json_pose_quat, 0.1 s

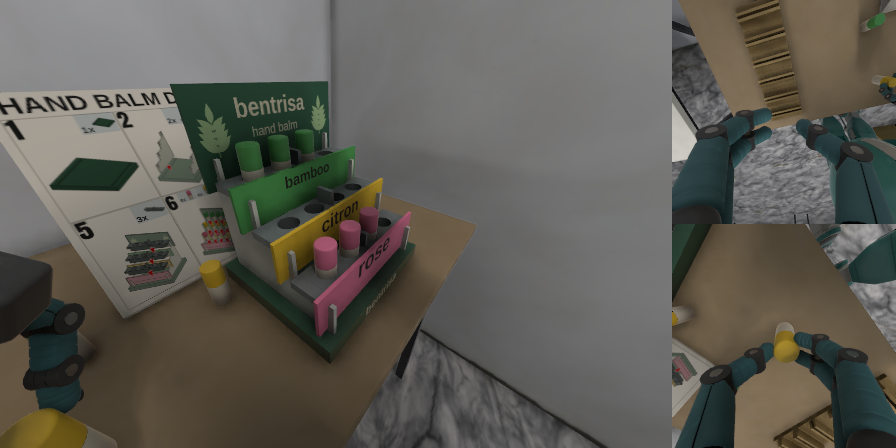R 314 93 116, 0 1 -100, -92 39 0, 19, tips 0 -18 146, 12 19 147, -12 18 147. L 270 399 342, 0 1 -100, 3 -100 -1, 26, tips 0 22 145, 12 -21 146, -12 -21 147. Base. Head -30 33. Camera 185 -44 292, 73 -42 -55, -50 -87 0
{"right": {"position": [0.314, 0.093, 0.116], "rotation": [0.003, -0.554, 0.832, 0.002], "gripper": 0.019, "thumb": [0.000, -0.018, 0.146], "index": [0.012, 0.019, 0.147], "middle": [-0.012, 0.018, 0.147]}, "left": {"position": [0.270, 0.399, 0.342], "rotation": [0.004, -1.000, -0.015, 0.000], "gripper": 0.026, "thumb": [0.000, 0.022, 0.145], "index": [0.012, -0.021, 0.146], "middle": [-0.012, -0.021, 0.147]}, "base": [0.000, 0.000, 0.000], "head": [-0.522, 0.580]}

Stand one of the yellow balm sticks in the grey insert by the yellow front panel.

{"right": {"position": [0.330, 0.056, 0.159], "rotation": [-0.001, -0.543, 0.840, 0.000], "gripper": 0.005, "thumb": [0.000, -0.007, 0.141], "index": [0.012, 0.010, 0.144], "middle": [-0.012, 0.010, 0.144]}, "left": {"middle": [-0.012, -0.022, 0.146]}}
